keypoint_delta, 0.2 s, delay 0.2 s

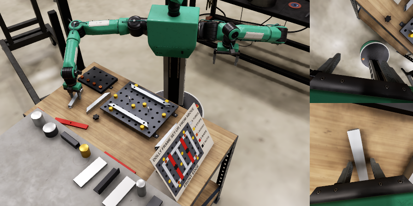R -564 1389 1349, 0 100 0, 96 0 -28, 48. L 371 1080 1301, 0 100 0, -99 0 16, 110. Base. Camera 1411, -2 74 68, 100 3 0

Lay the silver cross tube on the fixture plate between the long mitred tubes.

R500499500547501485455500513 L500500500 B500500500
